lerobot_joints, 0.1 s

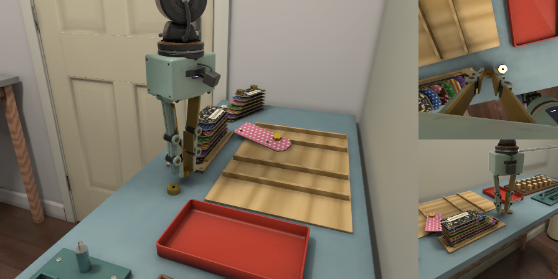R joints -35 31 123 0 26 -123, 533 357 962, 0 0 -100, -37 -93 1, 26. Torso joints 145. Camera 808 -215 1302, -32 86 -41, 94 35 1
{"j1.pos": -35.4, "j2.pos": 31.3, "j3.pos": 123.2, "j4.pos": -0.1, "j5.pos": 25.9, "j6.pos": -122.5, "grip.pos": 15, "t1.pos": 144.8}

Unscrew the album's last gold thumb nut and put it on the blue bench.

{"j1.pos": -35.6, "j2.pos": 32.3, "j3.pos": 123.9, "j4.pos": -0.7, "j5.pos": 23.7, "j6.pos": -120.1, "grip.pos": 10, "t1.pos": 144.9}
